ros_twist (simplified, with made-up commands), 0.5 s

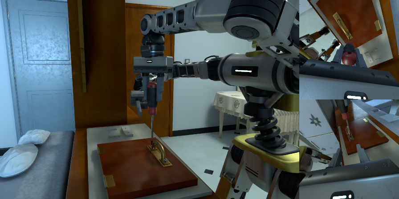R 395 -166 114, 12 90 -41, 99 -13 0, 45. L 421 -27 196, 0 0 -100, 70 -71 0, 33. Base. Camera 619 563 298, -30 -94 -17, -95 30 0

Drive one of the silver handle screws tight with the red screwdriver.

right_twist: {linear: {x: 0.000, y: 0.000, z: 0.000}, angular: {x: 0.00, y: 0.00, z: 0.00}}
right_gripper: {position: 0.045}
left_twist: {linear: {x: 0.003, y: 0.000, z: 0.000}, angular: {x: 0.01, y: 0.01, z: -1.76}}
left_gripper: {position: 0.000}
cmd_vel: {linear: {x: 0.000, y: 0.000}, angular: {z: 0.000}}
